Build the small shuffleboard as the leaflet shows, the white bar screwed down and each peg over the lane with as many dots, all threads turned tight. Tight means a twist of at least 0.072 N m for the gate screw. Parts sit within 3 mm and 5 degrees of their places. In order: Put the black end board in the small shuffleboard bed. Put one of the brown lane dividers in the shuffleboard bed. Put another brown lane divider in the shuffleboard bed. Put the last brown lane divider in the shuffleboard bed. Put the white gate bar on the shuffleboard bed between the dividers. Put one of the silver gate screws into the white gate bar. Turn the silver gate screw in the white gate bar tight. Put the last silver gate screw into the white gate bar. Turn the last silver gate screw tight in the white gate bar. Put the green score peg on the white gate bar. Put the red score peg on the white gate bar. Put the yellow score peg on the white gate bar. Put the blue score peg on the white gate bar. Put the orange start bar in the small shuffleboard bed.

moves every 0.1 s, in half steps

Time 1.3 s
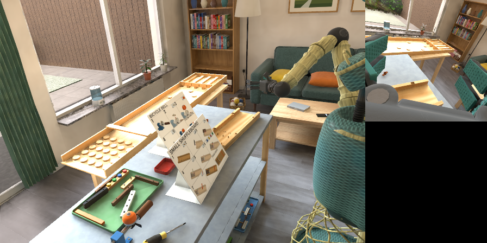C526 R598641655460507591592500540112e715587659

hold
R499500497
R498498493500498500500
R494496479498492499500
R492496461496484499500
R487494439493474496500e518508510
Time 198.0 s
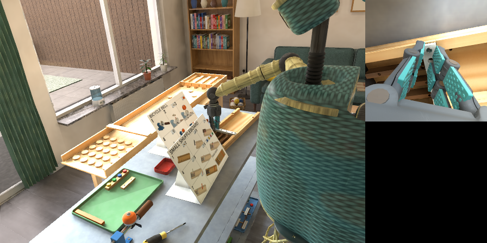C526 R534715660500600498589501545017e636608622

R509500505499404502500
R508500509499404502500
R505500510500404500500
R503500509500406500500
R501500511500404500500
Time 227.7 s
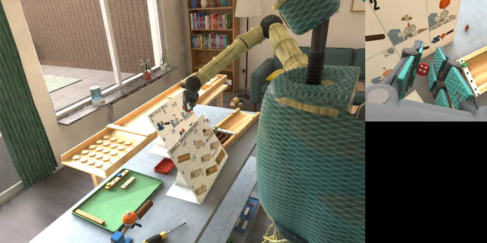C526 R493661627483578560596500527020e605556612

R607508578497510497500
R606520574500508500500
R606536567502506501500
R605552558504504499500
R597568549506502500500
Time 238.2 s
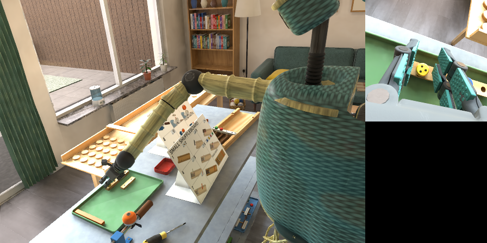C526 R381718536439573531545499590034e503603559

hold
R501500498501500498466
hold
hold
hold
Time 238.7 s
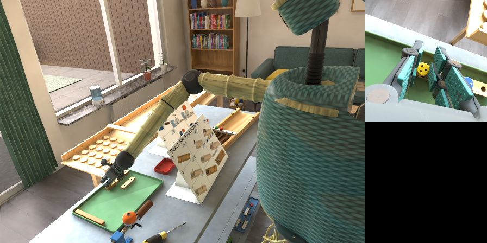C526 R381718536439573531545499590020e503603558

R502498501
hold
hold
hold
R500496500
R500490500
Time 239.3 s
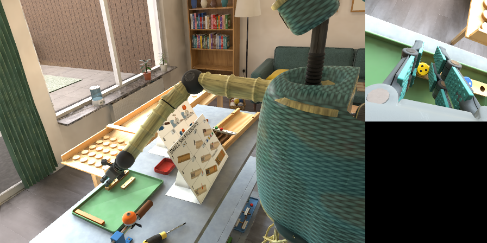C526 R381718536439573531545499590020e503602558

R500476500
R504460501
R519442513499496502500
R539432530501492503500
R564434549499486502500
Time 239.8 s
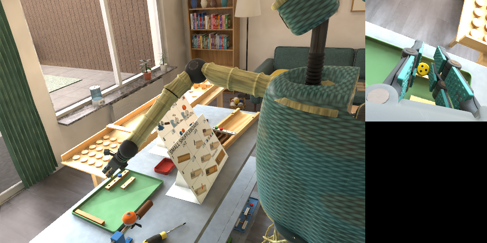C526 R387704541437572529541499591020e508591565

R582440563500482500500
R594446572500482500500e593430588
R600452574500482500500e599436584
R600456574499482497500
R599456575497484495500
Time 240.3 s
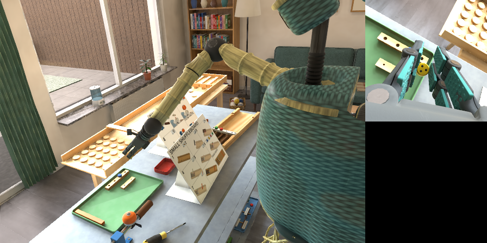C526 R411691558433571519526498596020e533574588

R599456577497488495500
R599456575498490493500
R599452575499494491500
R599450575499498491500e587412506
R599450575497500489500e580404489
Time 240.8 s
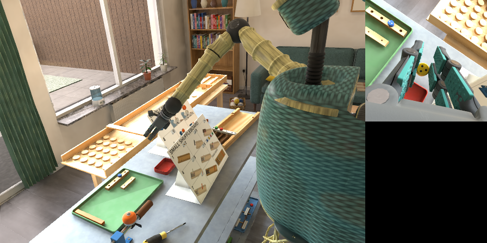C526 R440676581436575513518499598020e562556599

R599450575497504489500e570400475
R599452575497508489500e558396460
R599452575498512487500e549396449
R599454577497518489500e541402442
R600456578499524491500e536410438
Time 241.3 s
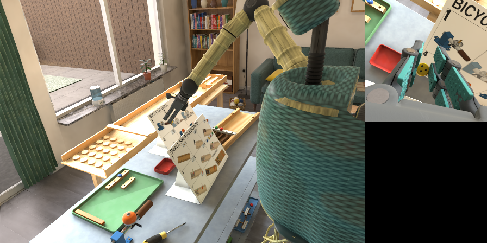C526 R467664602444581517529500596020e580531591

R603460577499530491500e541426448
R606466575499534491500e549442461
R607476576500538494500e562466485
R608486574501542496500e578488505
R609498572501544498500e589510524
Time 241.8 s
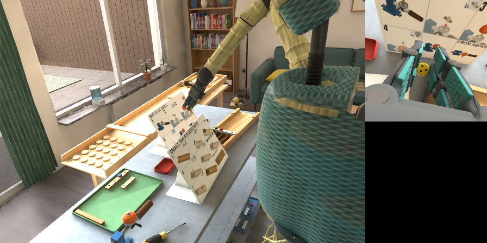C526 R493657620454583531556499583020e599519586

R609510570502546501500e592524533
R609526566504546501500
R609540560506544502500
R604556554509542503500
R602568549509538503500
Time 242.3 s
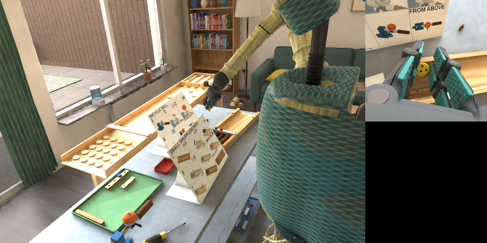C526 R523665638469581550584499554020e624532597

R595578544511534504500
R590588539511532504500
R582598532511528504500
R571602526510522501500
R555598518508516501500e513588536
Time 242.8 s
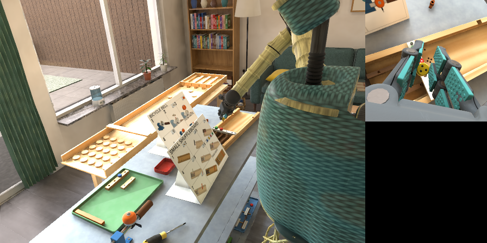C526 R547692649482575564596499528020e639558611

R538588513506512502500e499576529
R523570506504508501500
R511550499
R503526499
R500512500
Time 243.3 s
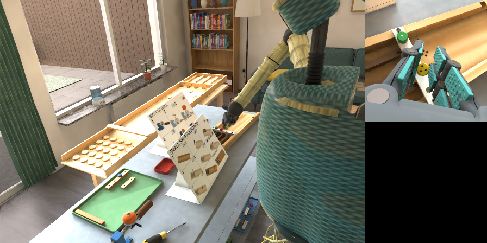C526 R552707650485573567597499523020e638572616

hold
hold
R501498498
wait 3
R499498497
hold
R499498497
hold
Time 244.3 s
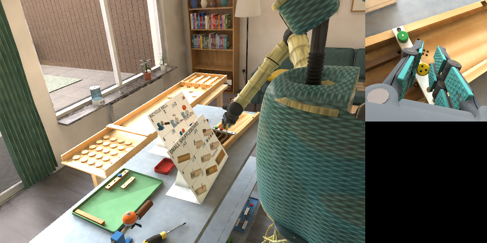C526 R552707650485573566597499523020e638573616

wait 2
R499504497
R499508497
R498510499
R498510499
R501510498
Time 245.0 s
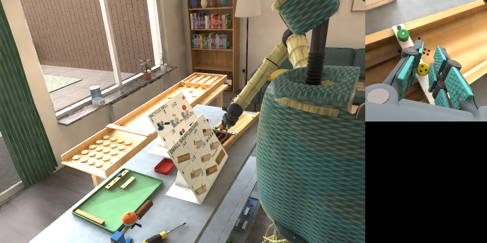C526 R551709650485573566597499523020e636574617

R501512498
R500514500
R500512500
R499504497
hold
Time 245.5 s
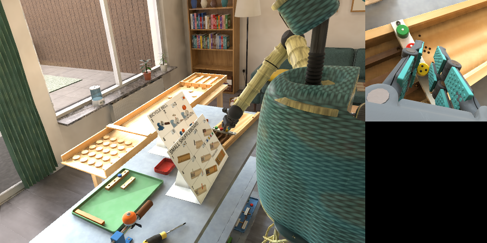C526 R551712650485573566597499523020e636576617

hold
R500500500500500500510
hold
R501498498
R499496497
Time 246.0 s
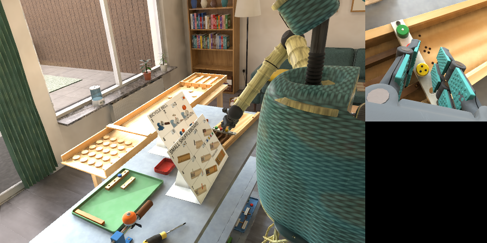C526 R551712650485573566597499523030e636576617

hold
hold
hold
R500496500
R500490500
R499472497
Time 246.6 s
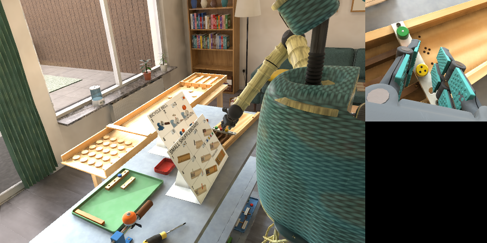C526 R551710650485573566597499523030e636576617

R497452497500500500504e508468488
R489428494e506444481
R478408490496498499500
R458396482494494498500
R437390475493492496500
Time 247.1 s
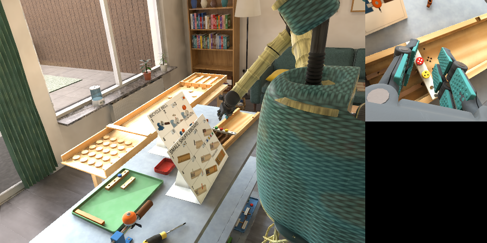C526 R544688647483575564596500527034e638560611

R420394467491490495500
R408402461491490497500
R401412454491488497500
R396426451491488497500e417426459
R389438446492486497500
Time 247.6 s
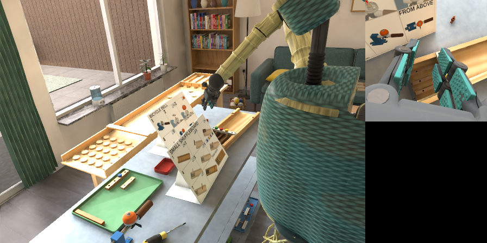C526 R522665637479580556593499536034e621536601

R383450440496486499500
R384466436498486499500
R383480433498486499500
R382496431500484500500
R382508429501484503500
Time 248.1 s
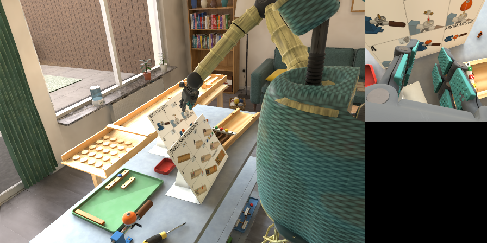C526 R489657619473582551588498548034e593529593

R385520428503486503500e389510478
R387528428505486504500e384518474
R387536428505484504500e390528476
R391542430503484503500e394538475
R393548430503486505500e397544474
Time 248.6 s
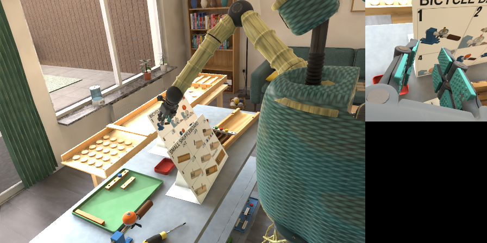C526 R455667597465579549580498560034e562535585

R394552431504486506500e398548472
R394552431504484506500e401552469
R394552431503484505500
R393554430503484505500
R394552433504484506500
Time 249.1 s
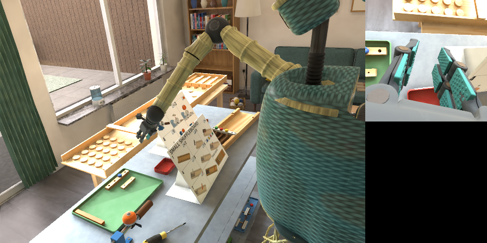C526 R426682577455577546571499571034e534550576

R394552431504484506500
R394554431504484506500e420566450
R398558434503482505500e424572449
R405564439503484505500e431580454
R423572453503488505500e443582462
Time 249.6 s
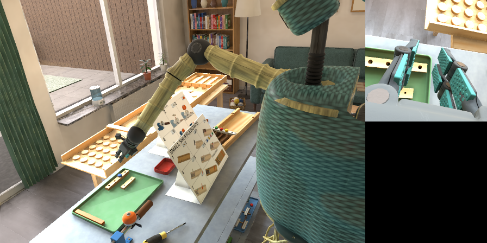C526 R398698558447574541560499580034e512569562

R443576464503490505500
R468568481
R487550494501496503500
R497530501
R501514503
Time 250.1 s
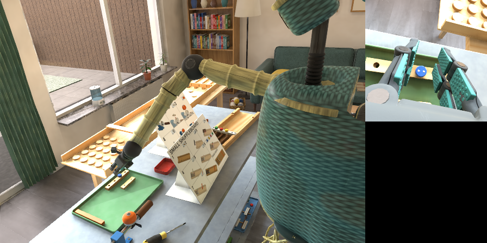C526 R392712554444573540557499582034e505585557

hold
hold
hold
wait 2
R501500503
hold
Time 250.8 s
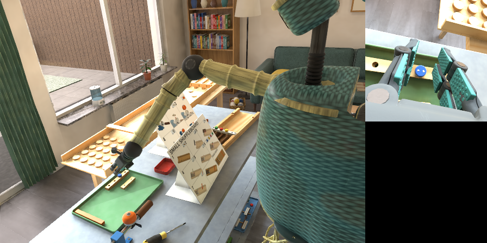C526 R392713555444573540557499582034e505585558

hold
hold
R500502500
R501504498
R501506498
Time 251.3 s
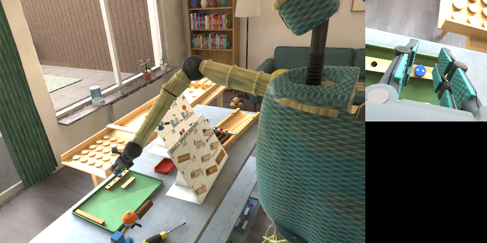C526 R392714555444573540557499582034e505586558

R499506497
R499508497
R500508500
R500510500
R500510500
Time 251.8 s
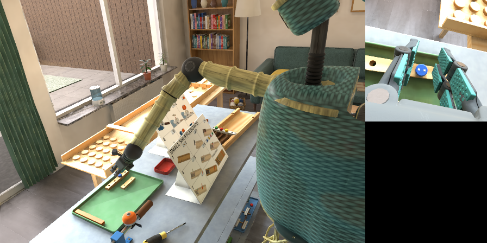C526 R392716555444573540557499582034e504588558

R501510498
R500510500
R500508500
hold
hold
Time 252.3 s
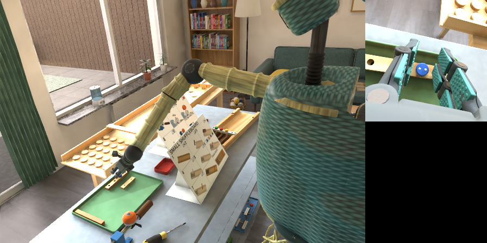C526 R392718555444573540557499582034e504590558

R501498498500500500466
hold
R500500500
hold
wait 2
R500496500
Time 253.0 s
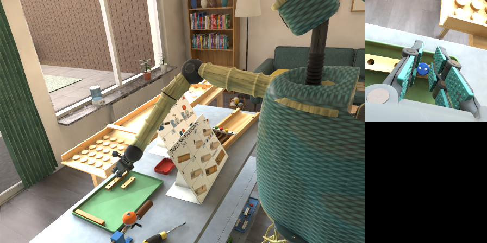C526 R392718554444573540557499582020e504590558

R500490500
R500474500
R504456501
R515434507e518440508
R530418518499504502500e529422514
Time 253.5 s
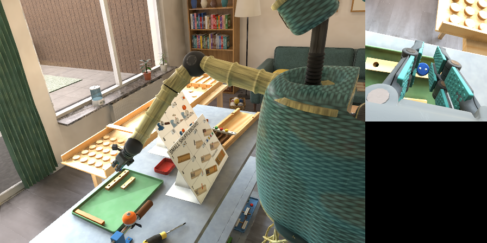C526 R394706556444572540557499582020e507581559

R556414536499508502500e548414533
R582420551500508500500e564414547
R595428561502510501500
R603438564502510501500
R605446565500510500500
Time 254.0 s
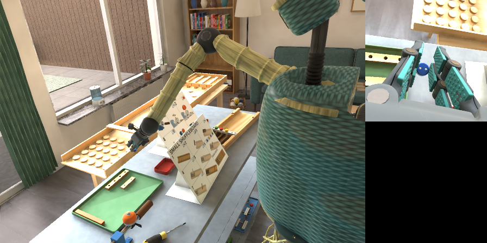C526 R418686570445571545563500578020e524559571

R608448568501510498500e587438550
R609448570501510498500e590438545
R606446567501510498500e595442543
R606446567499510497500e601444538
R606446567499510497500e607446534
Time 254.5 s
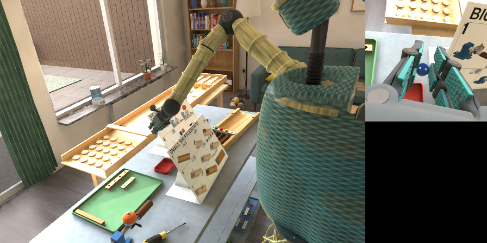C526 R447671589450571549569500572020e551543585

R604446567499508497500e610450531
R606446567499510497500e613450523
R606448567499512497500e613454517
R609450566499512497500e614458513
R611454567499516497500
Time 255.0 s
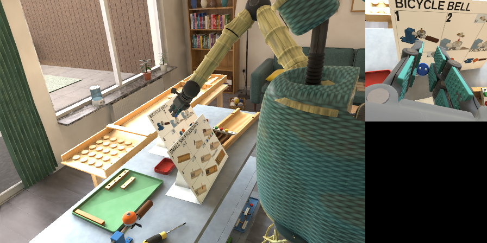C526 R476657607455572552576500565020e583531592

R613460565497520497500
R617470567497524497500
R619480565499528497500e594484498
R621496562501530498500
R620512557501530496500
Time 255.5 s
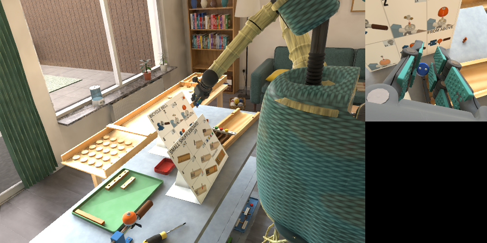C526 R508651625468574560589501546020e612526593

R619532553501528498500
R618550550501526498500
R612566544501520498500
R605578539501516498500
R597588532503514499500e551566536
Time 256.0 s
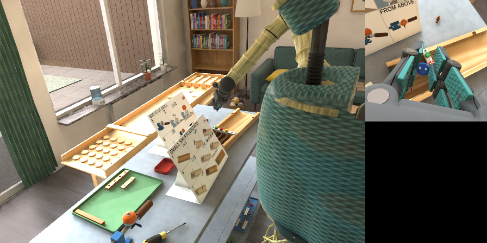C526 R539668638481574565596500528020e633538600

R592598529503510499500e547574537
R581604523502506501500e545580536
R571608520502506501500e540590537
R554604514
R537592508
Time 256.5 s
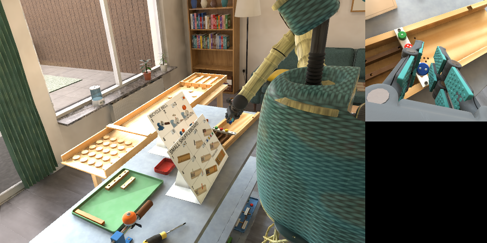C526 R557694644484573567597500523020e644561610

R520572503
R509550499
R503528499
R499512497
hold
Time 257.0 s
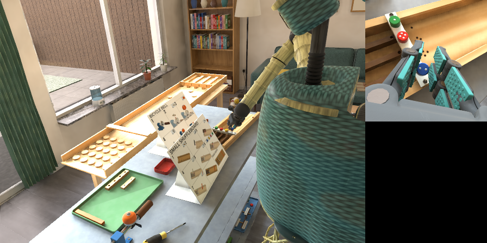C526 R560707644484573567597500523020e645572614

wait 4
R499500497
hold
R499498497
hold
hold
hold
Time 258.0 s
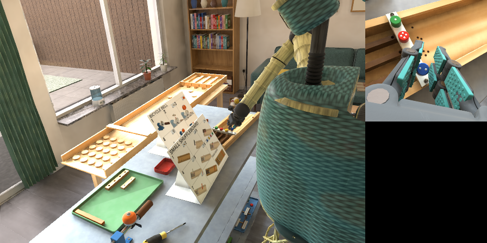C526 R559707644484573567597500523020e645572614

R500502500494500498500
R499506502489500496500
R499506504486500497500e478474497
R499504502486500497500
R498504499491500497500
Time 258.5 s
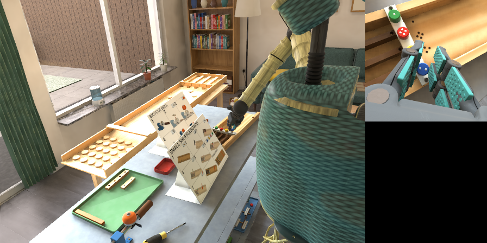C526 R559708645486580559597500523020e641567614

R500508500
R500510500
R500512500
R501516498
R500500500
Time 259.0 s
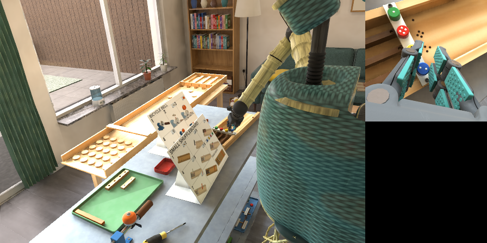C526 R559710645487580559597499524021e640568614

hold
hold
hold
hold
R499498497
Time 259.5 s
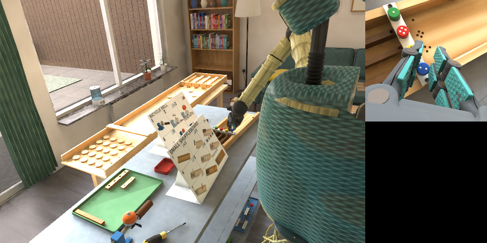C526 R559709645487580558597499523020e640567614

hold
R501494498
R501490498
R498486499
R498488499
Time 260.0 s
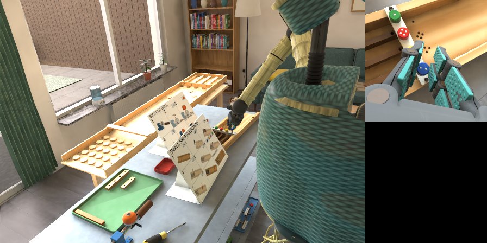C526 R559707645486580558597499524020e640566613

hold
hold
hold
hold
R501500498506500502500
R501504496514500503500
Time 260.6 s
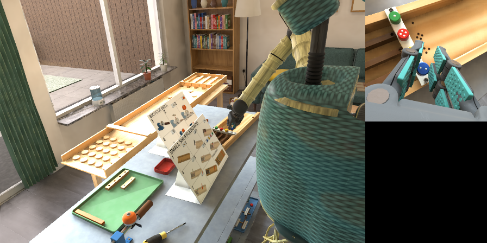C526 R559707645486578560597499523020e641566613

R502506494520500504500
R500506494523500506500
R500506494518500504500
R499508496509500503500
R499510497
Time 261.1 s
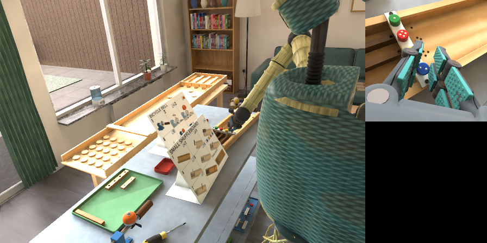C526 R559709644484569571597499523020e644576616

R501512498
R500510500
R500510500
R499508497
hold
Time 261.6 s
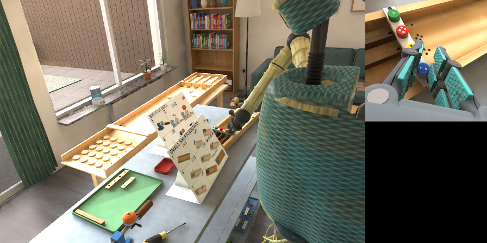C526 R560712644484568571597499523020e643579617

hold
R500500500
hold
R500500500500500500510
R500498500
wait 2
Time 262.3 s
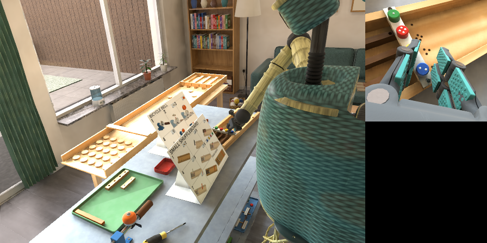C526 R560712644484569571597500523030e643579617

hold
hold
R498496499e494490500
R498490499e494486498
R499474497e506480494
R499456497500500500470
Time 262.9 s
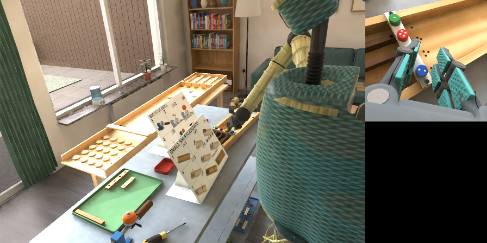C526 R559708644483569571597500523030e643576616

R494430494
R485410489503502499500
R470392482506502500500e490422473
R454384474510502501500e477420473
R442386466512502502500e463426477
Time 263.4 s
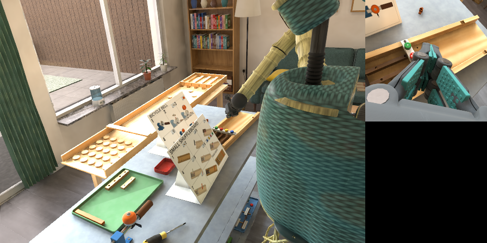C526 R552681639483565574597500523000e644558609

R432390458512502502500
R423398453513500500500
R416406449513500500500
R410416442512500502500e406440477
R405424439512500502500e393444473
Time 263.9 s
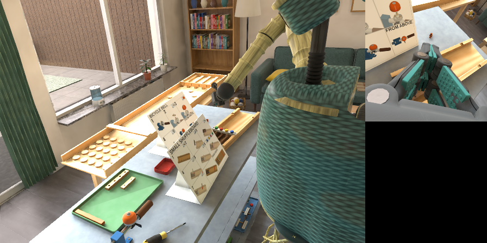C526 R529655625482556581598499522000e625541603

R401436435512500502500e387452473
R396448432509498503500e382458469
R396462427506496502500e381466464
R393474422504494501500e380476462
R391488421502494501500
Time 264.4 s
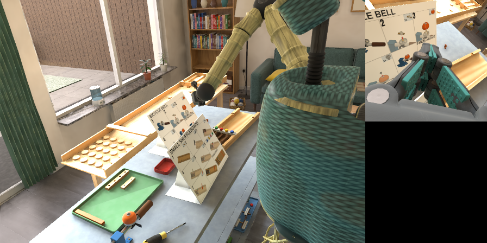C526 R501644604479550584597499524000e593530594

R391500421500494500500
R391512421498492499500
R394518420497492501500
R396526419496492501500
R396532419494490498500e396524457
